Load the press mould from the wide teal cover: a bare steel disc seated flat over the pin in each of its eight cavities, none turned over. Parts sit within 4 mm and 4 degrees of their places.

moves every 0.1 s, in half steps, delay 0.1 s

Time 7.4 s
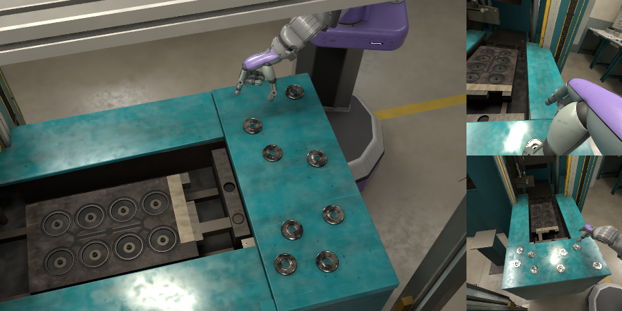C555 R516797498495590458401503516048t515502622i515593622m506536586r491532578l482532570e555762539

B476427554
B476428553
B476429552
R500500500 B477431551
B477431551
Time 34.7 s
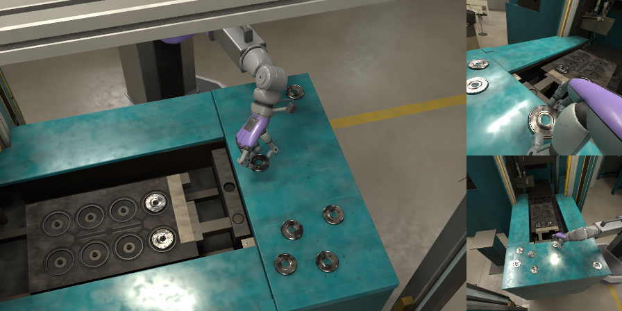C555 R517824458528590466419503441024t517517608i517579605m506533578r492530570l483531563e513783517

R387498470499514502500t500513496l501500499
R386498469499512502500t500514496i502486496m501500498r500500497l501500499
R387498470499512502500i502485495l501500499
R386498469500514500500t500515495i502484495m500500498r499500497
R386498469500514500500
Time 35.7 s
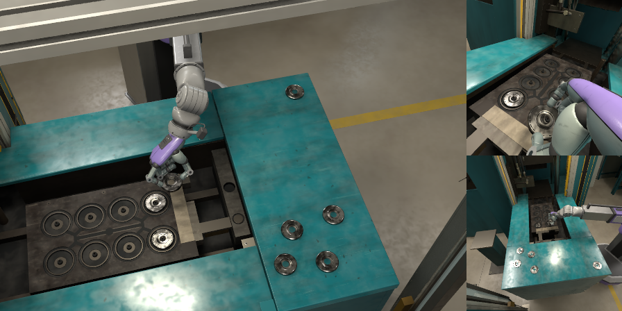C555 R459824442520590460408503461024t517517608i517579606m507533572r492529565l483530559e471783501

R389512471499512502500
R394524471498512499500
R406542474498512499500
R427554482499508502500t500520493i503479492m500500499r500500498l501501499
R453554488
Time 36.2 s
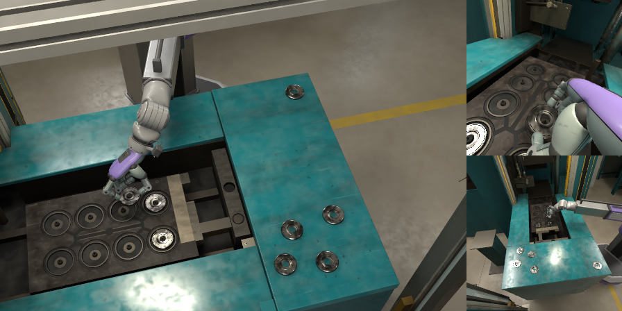C555 R433833435516589458405503469024t517518608i517579606m507533571r492529564l483531558e452791492

R474542496
R491522499
R497506501500502500500
hold
hold
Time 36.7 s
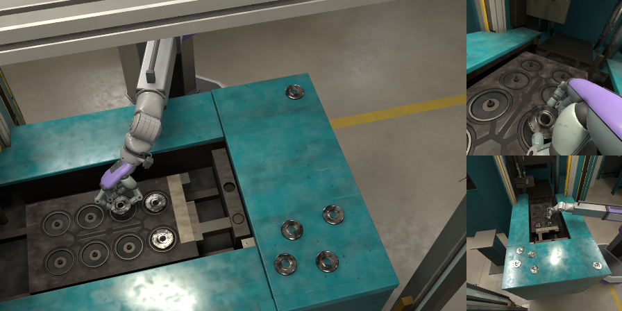C555 R430838434516589458405503470024t517518608i517579606m507533570r492529564l483531557e449796491

R501498503
hold
hold
R503498502
hold
R502498504
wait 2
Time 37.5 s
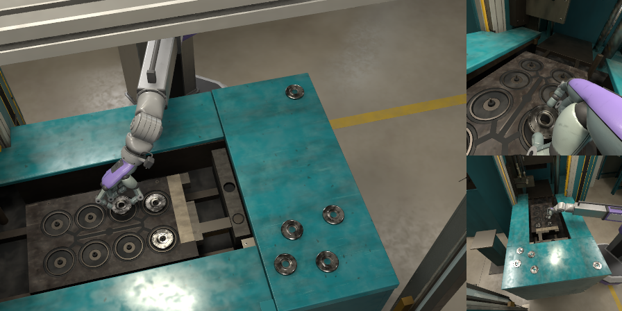C555 R431839434516589458405503470024t517518608i517579606m507533570r492529564l483531557e450796492

hold
R502508501
R502516501
R502520501
R502520501
R501518503t501520492
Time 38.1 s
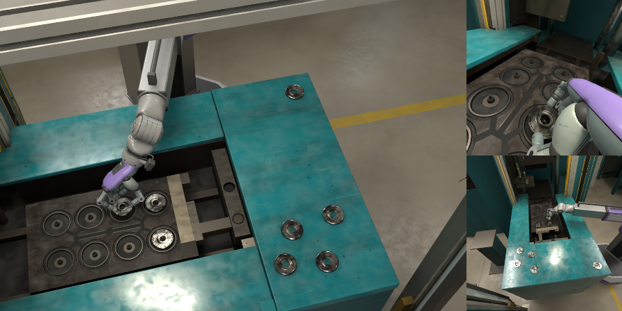C555 R431842434516589458405503470024t517518608i517579606m507533570r492529564l483531557e450799492

R499514502
R499510502
R499506502
hold
hold
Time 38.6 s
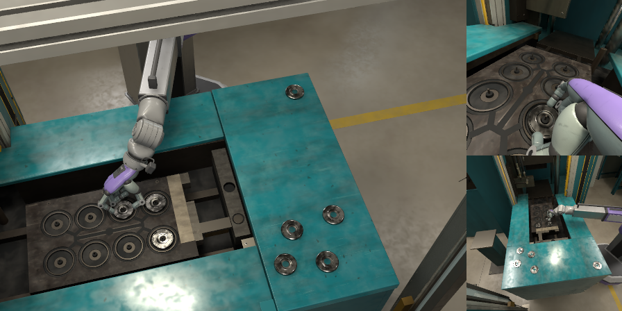C555 R431845434516589458405503470023t518518608i517580606m507533570r492529564l483531557e450802492

hold
R501498503t500510496i501489497
R500494504t499500500i500499500l500500499
R499484506t500499500i500501501l499500500
R498472508t500499501i500501502l500500501
R503454511t500497501i500502503m500500502r500500502l501500502
R512440514t498493504i499505507m500501508r500500503l501500504
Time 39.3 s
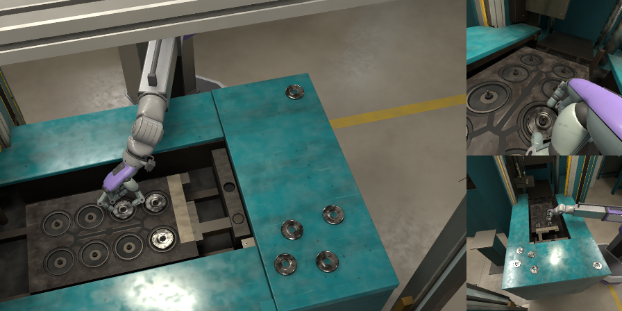C555 R431842435516589458405503470025t518517608i517581607m507533570r492529563l482531557e450797493

R530426525500498500500t498491508i499508511m500501511r499501510l500500508
R545422538500496500500t498490511i499507512m499502511l500501510
R561432553500496500500t500492509i500505507m499502508r499501505l500501506
R572448562500496500500t501496505m500502505r500501503l500502504
R581470567500496500500t501497502i500503500r500501503l500501502
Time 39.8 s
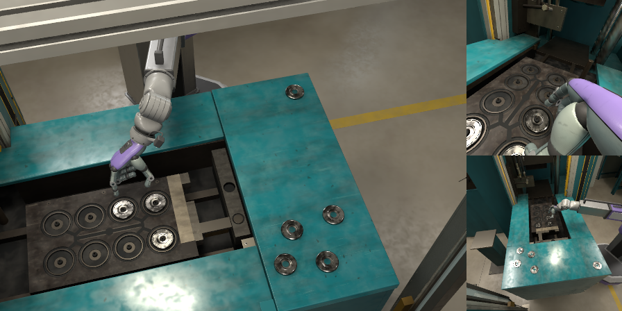C555 R441824444516590458405503468044t516504621i515590622m506535584r491530574l482531566e460783504

R583484571500494500500m500501502l500501502
R585494572r500500502l500500502
R584498574501496498500t498500500r500500502
R585500572501496498500
R585500572503494499500l501500502
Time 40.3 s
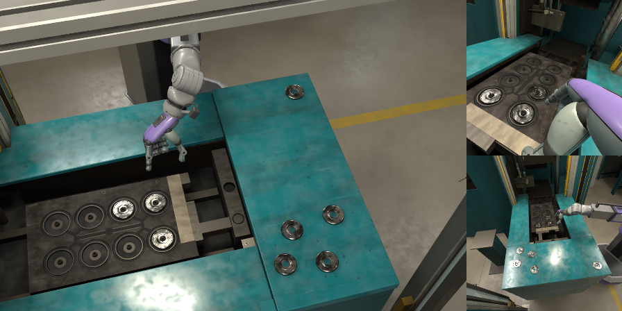C555 R465821464518589459406502465048t515502622i515593621m506536587r492531578l481532569e477782522

R587500573502494501500
R585500572
R585500572501496498500
R585500572501494498500
R585500572501494498500
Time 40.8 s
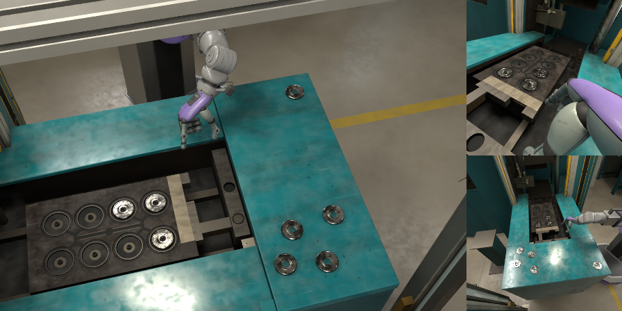C555 R485821481519590460408502461048t515502622i515593621m506536587r492531579l482532571e493782540

R585500572501494498500
R585500572
R585500572502496501500
R586500570502494501500
R586500570501494498500
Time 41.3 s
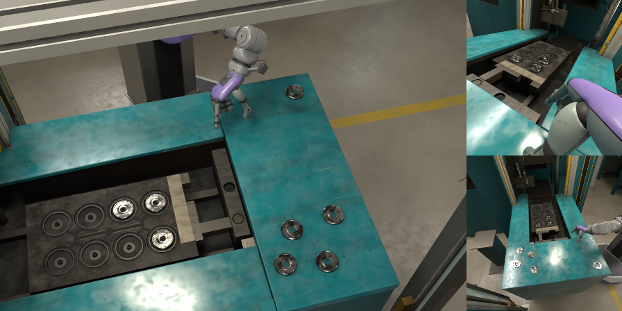C555 R507821499520590460409502458047t515502622i515593621m506536587r492531579l482532571e509783556

R585500572501494498500
R587500573
R585500572503494499500
R583502571
R583506571501494498500
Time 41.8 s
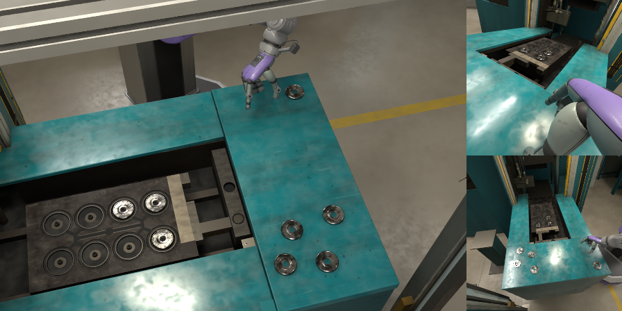C555 R529821517522590462411502454047t515502622i515593621m506536587r492531579l482532571e526783571

R584510569
R579516563501496498500
R567524556
R548528540503498499500
R531526526
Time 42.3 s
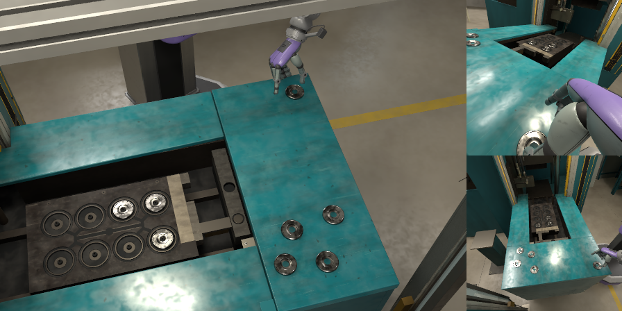C555 R548825533523590462412502452047t515502622i515593621m506536587r492531579l482532571e540787583

R513514510
hold
R498500499
hold
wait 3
R495498497
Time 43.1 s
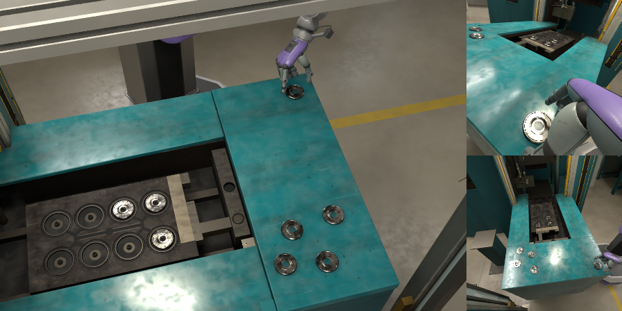C555 R551828535523590463413503451047t515502622i515593621m506536587r492531579l482532571e541788584

hold
hold
hold
R497512498t500501500i500499500
R498524496t500503498i499496499
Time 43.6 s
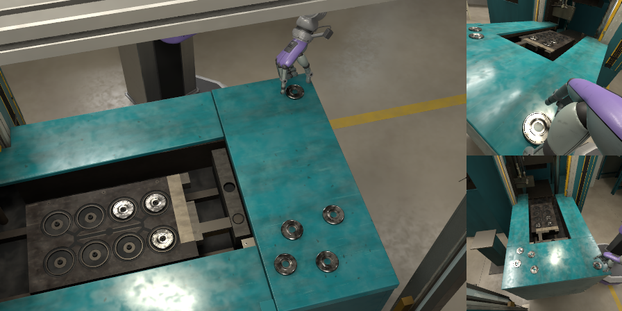C555 R551829535523590463413503451047t515502622i515593622m506536587r492531579l482532571e541788584

R499530495t500505496i499495497
R501526494i500494493
R501518494t500504494i500495493
R500514496i500495493
R500514493t499504494i501496493
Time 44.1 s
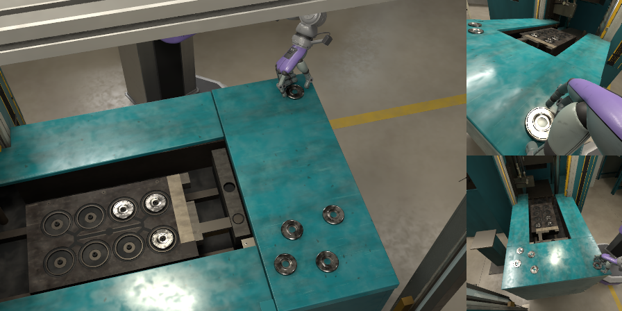C555 R551834534524590463413503451037t517509615i515585613m506536587r492531579l482532571e541793583

R501512494t499506492i501495493
R501510494t499507494i501495494
Rt499506496i501495497
Rt499503500i500496500r500500499
Rt499503501i500494501m500499498r500499497l501500498
R498498499t500505499i501493498m500499496r500499496l501500497
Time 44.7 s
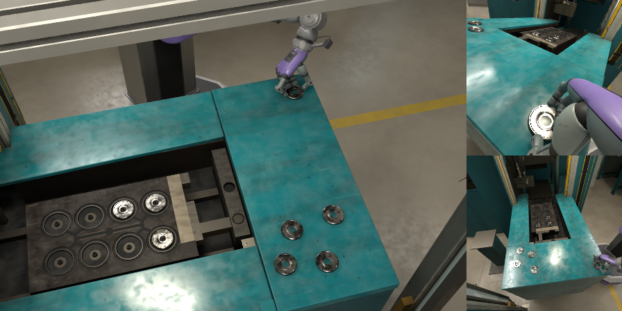C555 R551836533523590463413503451028t516515608i516580606m506536587r492531578l482532571e542794582

R498496499
R495484497i501495497m500499497r500499497l501500498
R485470491
R463456476t500508498i500495499m500499498r500500497
R445452460500502500500i500494499m500499498r500500497l500500499
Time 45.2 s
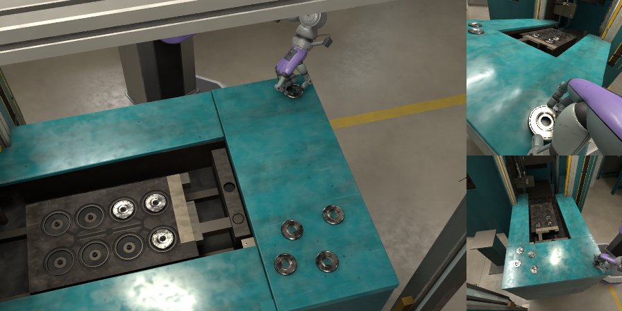C555 R550832532523590463413503451026t516515608i517578605m506535582r492530575l483532566e539790580

R423456445500506500500t501509498i501493499m500499498r500500497
R411470435500508500500i501491498m500500498r500500497l501500499
R404484431498508499500
R403494428497506501500t500510498i501489497m500500498r500499497l501500499
R402498430497506501500t500511497l501500499
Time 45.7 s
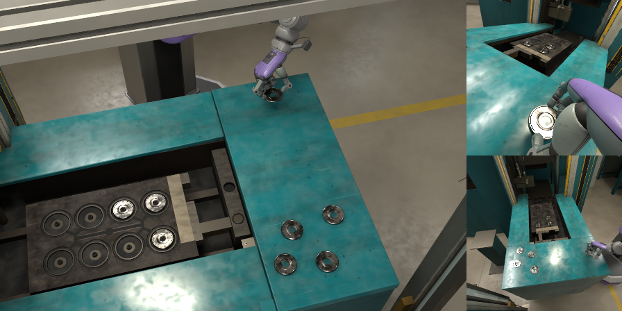C555 R529824516522590462411504455025t517516608i516579606m506534579r492530572l483532565e522784567

R402498430499508502500t500512497i502488496m500499498r500500497l501500499
R403498428499508502500
R403500428499508502500t500513496i502486495m501499498r499500497l501500499
R403500428497508501500
R400498429498508499500t500515496i502485495m500500498r499500497l501500499
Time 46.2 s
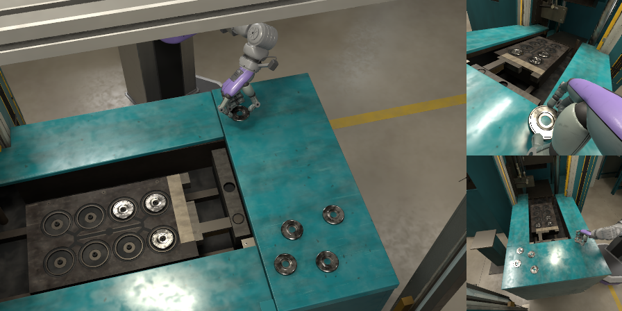C555 R502824496519590461408503461024t517516608i516579606m507533576r492530569l483531562e505784552

R402498430500508500500
R405500429499508502500t501516495i503484494m500500498r500500497l501500499
R403500428497508501500t501517494i503483494m500500498r500500497l501500499
R405500429497508501500
R403500428499508502500t500518494i502481493m500500498r500500497l501500499
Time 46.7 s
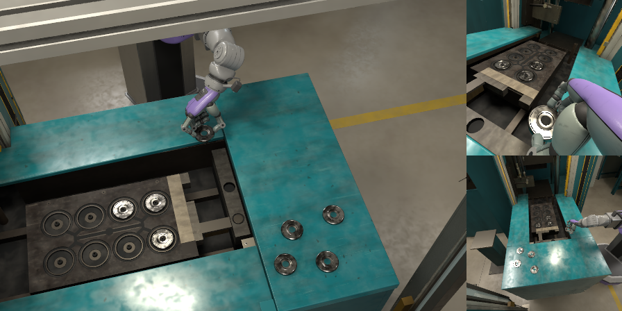C555 R477824478517590460406503467024t518517608i517579606m507533574r492529567l483531560e487784535

R405500429499506502500
R403498428499506502500t500520493i504480492m500500498r500500497l501500499
R403498428497508501500
R405498429497508501500t500521492i504479492m500500498l501500499
R405500429500508500500
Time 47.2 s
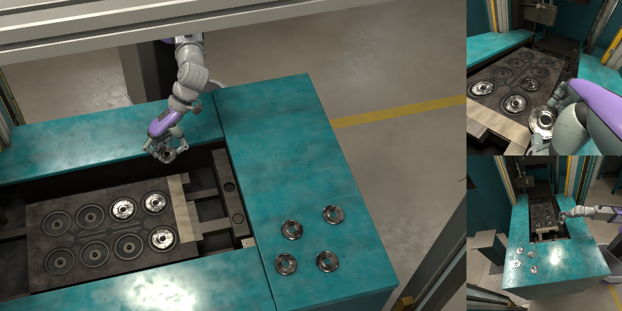C555 R455824462515590459404503472024t517517608i517579606m507533572r492529565l483531558e469784516

R405500429500508500500
R403500428499508502500
R405500429499508502500
R405504429497508501500
R407514430497506501500
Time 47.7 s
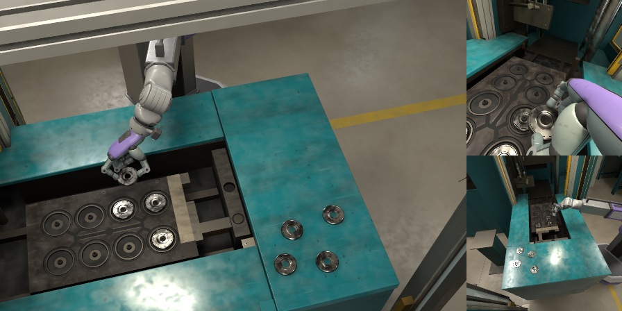C555 R430824444512590458402503478024t517517609i517579606m507533570r493529564l483531557e449783497

R412526433499506502500
R424542440499506502500
R441556455
R463554473
R480544486498502499500
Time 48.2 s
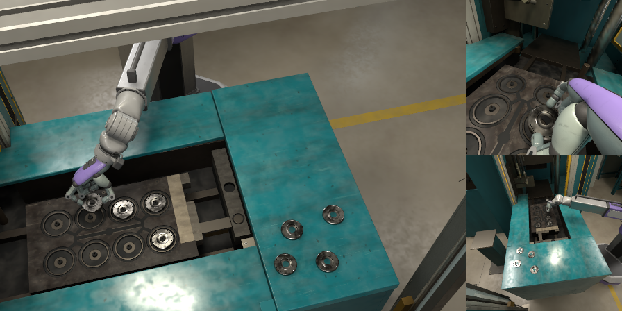C555 R410834429510590458402503482024t517517609i517579606m507533570r493529564l483531557e435793483

R494524494
hold
hold
hold
hold
hold
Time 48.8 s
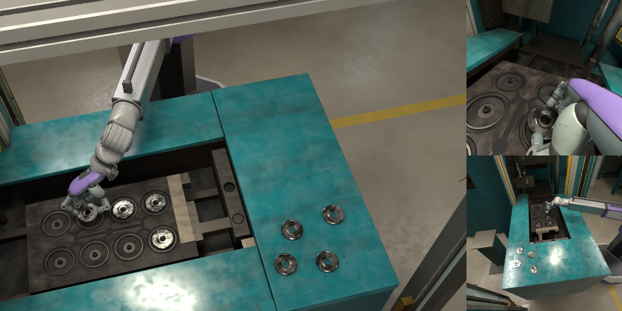C555 R409839428510590457401503483024t517517609i517579606m507533570r493529564l483531557e434796482

R502496504
hold
hold
R502498501
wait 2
R501506503
R501516503
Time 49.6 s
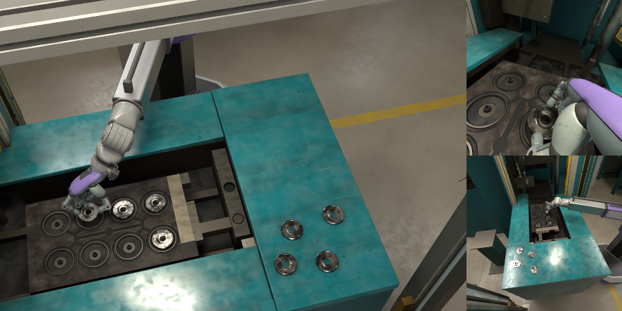C555 R409839428510590457401503483024t517517609i517579606m507533570r493529564l483531557e435796483

R501522503
R501520503t501521491i502479492r499500498l501500500
R501518503
R499514502
R499510502
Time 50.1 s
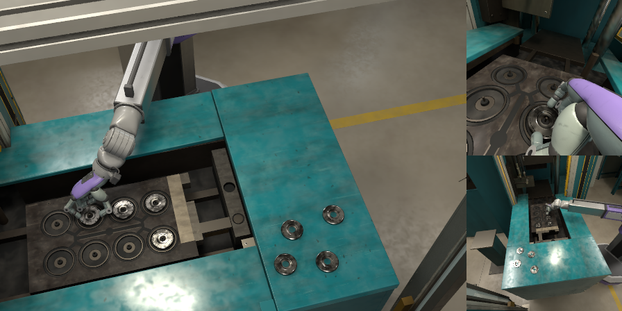C555 R409844428510590457401503483023t518518608i516580606m507533570r492529564l483531557e435801483

R501506503
hold
R502502501
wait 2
R501498503t499510497i502488497r500500499l501500500
R500494504t500499500i500499500r500500501l500500501
R499484506i500501501r499500500l500500501
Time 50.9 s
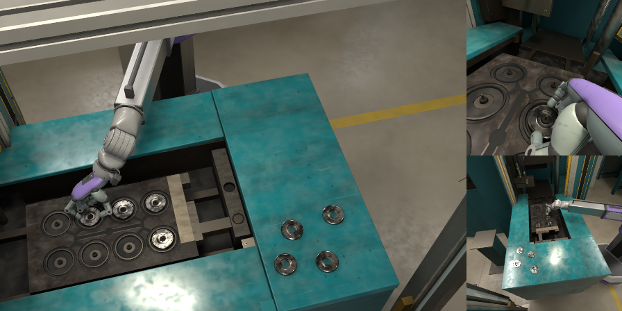C555 R409845429510590457401503483024t519517608i516579606m507533570r492529564l483531557e435801483

R499472509i499502502r499500500l501500500
R507454509t499498501i499503503m500500502r500500501l500500501
R518438506500498500500t497493504i499505507m500501508r500501507l500500506
R540422507500494500500t497490509i500507512m500502511r500501506l500500505
R561420511500492500500t497490511i500509511m500502511l500501508
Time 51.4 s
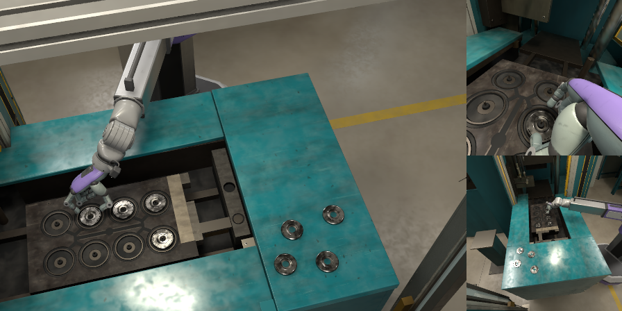C555 R413833430511590457402503481034t517511613i515586615m507534578r492529570l482531562e437791485

R582430514500488500500t499491509i501508506m499502508r500501503
R596450515500486500500i501504502r499501503l500502504
R606470517500486500500i500501500m500501503r499501503l501501502
R611486517500488500500i500499500r499501503l500501502
R613496518498486499500r500501503
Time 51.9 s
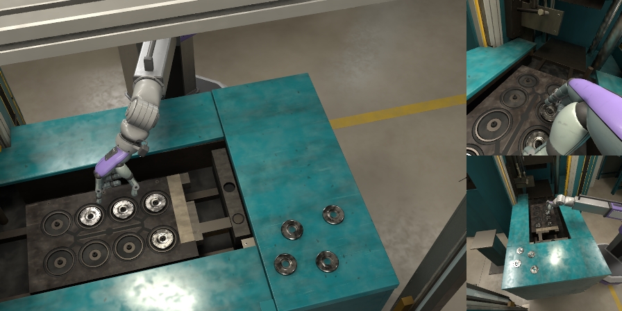C555 R435822433515590458404503472047t516502622i515593621m506536586r491531574l482532567e456781491

R613498518498486499500l500500502
R610498519498486499500r500500502
R611498517501486498500l501500501
R611498517501486498500l501500501
R610498519500486500500l501500501
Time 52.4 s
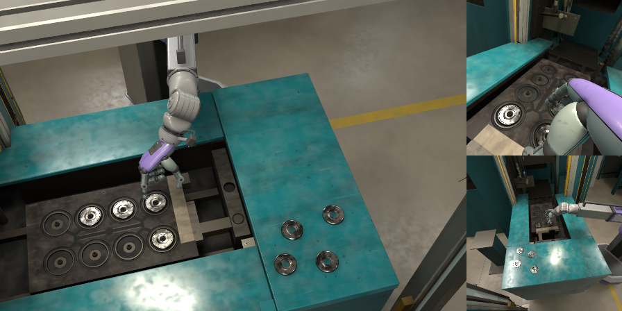C555 R464821437520589460408503461047t516502622i515592621m507536586r491531578l482532569e477781497

R612500520498486499500l500500501
R610500519499486497500l500500501
R611498517501486498500
R613498518501486498500
R611498517498486499500
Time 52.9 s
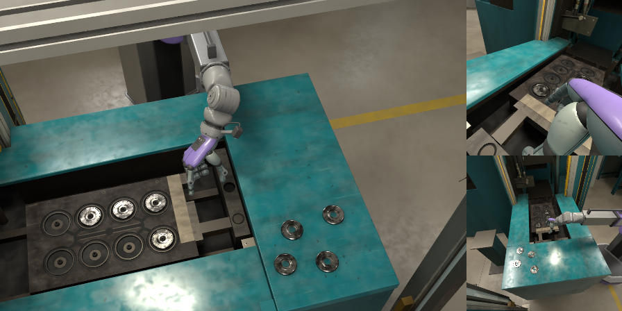C555 R493821442524589462413503450047t516502622i515592621m507536586r491531578l482532570e498781502

R613498518498486499500
R610498519500486500500
R610498519501486498500
R610498519499486497500
R611498517499486497500
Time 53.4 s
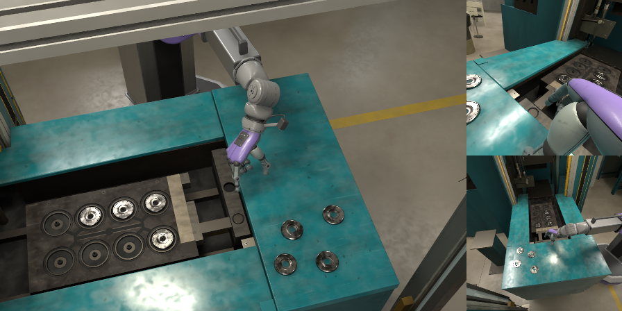C555 R522822446529589465420503440047t516502622i515592621m507536586r491531578l482532570e519781506

R611498517498486499500
R611498517498486499500
R610498519501486498500
R610498519501486498500
R608498518498486499500
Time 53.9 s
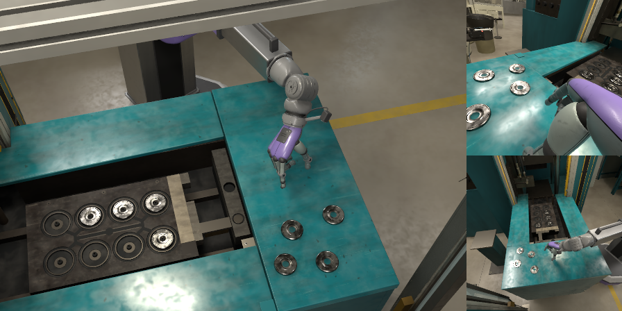C555 R551822451533589469427503431047t516502622i515593621m507536586r491531578l482532570e541781509

R611498517498486499500
R611496517499486497500
R608492518499488497500
R602490517501490498500
R591486515500492500500
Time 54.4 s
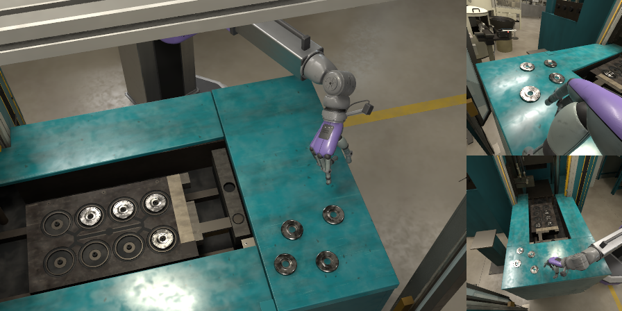C555 R580821455537589472435502424047t516502622i515592621m507536586r491531578l482532570e563781512

R567484512
R542482509
R519486504
R504494500
hold
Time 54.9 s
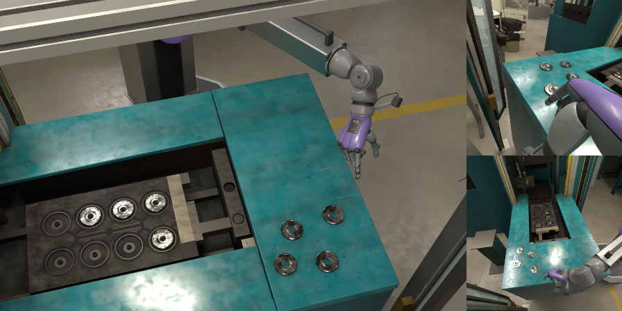C555 R593818457537589473437502422047t516502622i515593621m507536586r491531578l482532570e572778513

hold
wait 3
R495498501
hold
R496498500
hold
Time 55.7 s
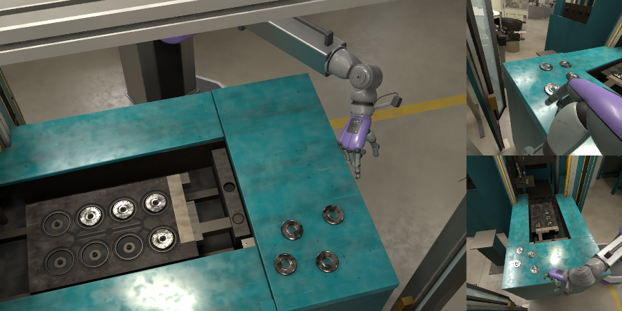C555 R593818457538589473438502422047t516502622i515593621m507536586r491531578l482532570e572779513

hold
R497496501
B503500496
B511500484
B522501467
B532501451
B540500441
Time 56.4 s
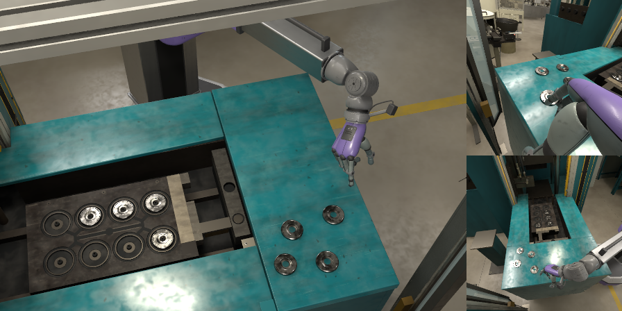C555 R583818443536588470432502426047t516502622i515592621m507536586r491531578l482532570e564779496

B544500435
B544500434
B540500438
B534500449
B525500463
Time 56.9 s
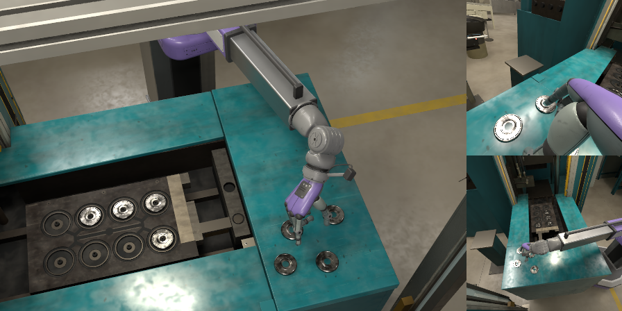C555 R546819400528589463417503444047t516502622i515593621m507536586r491531578l482532570e540778457

B513500480
hold
hold
hold
hold
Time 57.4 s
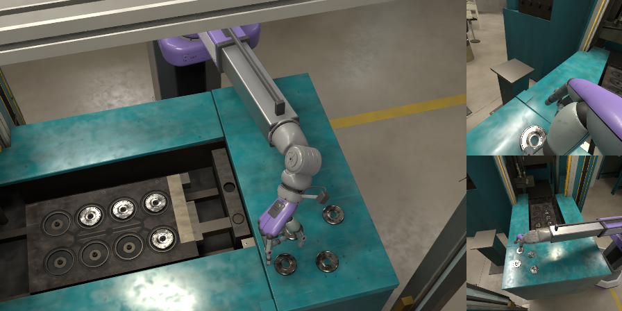C555 R535818392526589461415502448047t516502622i515593621m507536586r491531578l482532570e535778452

hold
R498498502
hold
hold
R500508502
R502518502
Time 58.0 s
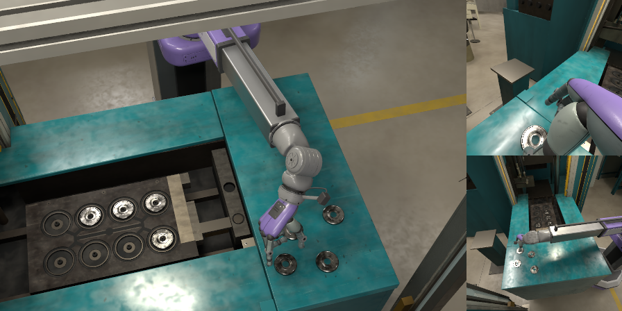C555 R536820392526589462415502448047t516502622i515593621m507536586r491531578l482532570e535779451

R504530503
R505536505
R503536505
R503526505
R502512502
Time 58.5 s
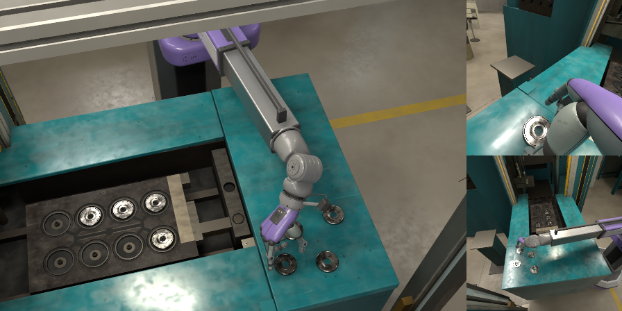C555 R537828392526589461415502448047t516502622i515593621m507536586r491531578l482532570e536787452

R500502502
hold
hold
R498510502498498498500t500503500i500495497
R498522500t500505496i500493493
R498528498i500494493
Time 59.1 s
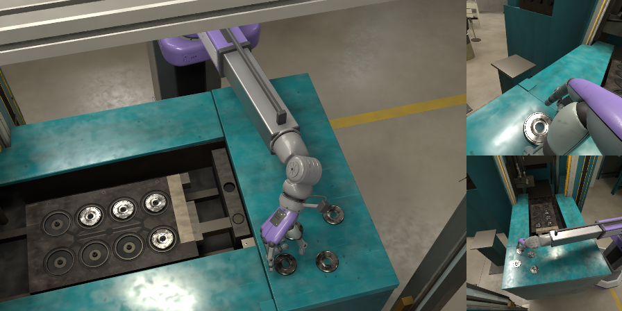C555 R537830392527588461415503447042t516505621i515588619m507536586r491531578l482532570e536789452

R501524496t499504494i499496493
R501516496t499503495i500496493
R502510498t499503495i500495493
R500510498t499506492i501495494
R501508496t500506493i501496496
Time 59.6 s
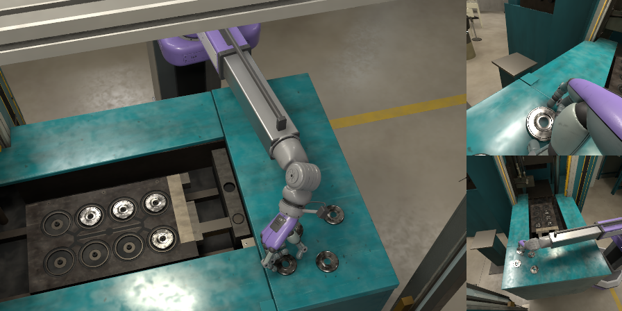C555 R538835391527588461415503447032t516511612i516580607m507536586r491531578l482532570e536793451

R499506496t500506495i501496498
Rt499500500i500501500
R500498502t499503501i500496499m500500499r500500498l501500499
Rm500499497r500499497l501500498
R500498502t500505499i501495499m500499496r500499496l501500498
R498494502l501500498
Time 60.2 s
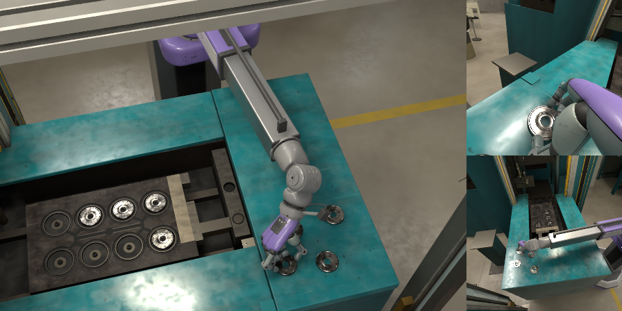C555 R538835391527588461415503447027t516515608i516578605m507535585r491531576l482532568e537794451

R491482502r500499497
R481468504m500499499l501500499
R455454510500502500500t500506498i500494498m500499498r500500497l501500499
R431448511500506500500
R406458514500510500500t500508498i501492498m500500498r500500497l501500499
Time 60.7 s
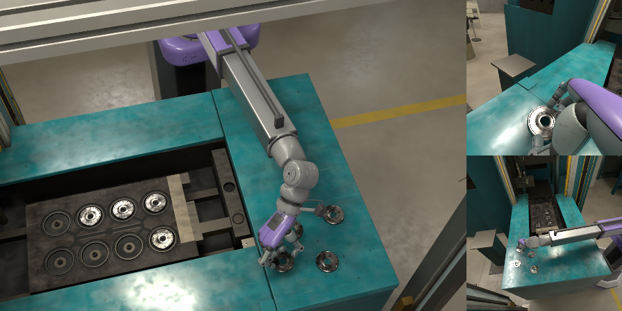C555 R532829392527588461415503448026t516515608i516578605m507534581r492530573l482531566e530787452

R393472518500512500500
R384484520500512500500t500510498i501490497m500499498r500499497l501500499
R384492520500512500500
R384498518500514500500t501511497i502488496m500499498r500500497l501500499
R384498518500514500500
